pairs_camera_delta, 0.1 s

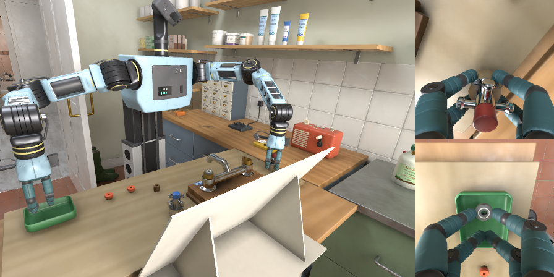R -431 163 596, -5 94 34, -62 -30 72, 19, tips 18 -18 131, 19 17 131, -19 6 131, -19 -6 131. L 266 108 946, -5 94 34, 34 -30 89, 20, tips 19 19 130, 19 -18 130, -19 -17 130, -19 18 130. Base. Camera 446, 5 -94 -34

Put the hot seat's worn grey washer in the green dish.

R: position x=+0 y=+15 z=+6 rotation rx=-0.4 ry=+0.3 rz=+0.2 grip=-15 thumb thumb_x=+0 thumb_y=+3 thumb_z=-1 index index_x=+0 index_y=-5 index_z=-1 middle middle_x=+0 middle_y=-7 middle_z=-3 ring ring_x=+0 ring_y=+7 ring_z=-3 | L: position x=+0 y=-1 z=+0 grip=-15 thumb thumb_x=-1 thumb_y=-16 thumb_z=-6 index index_x=+4 index_y=+26 index_z=-13 middle middle_x=+4 middle_y=+25 middle_z=-13 ring ring_x=+4 ring_y=-26 ring_z=-13 | base forward=+0 left=+0 turn_left=+0.0
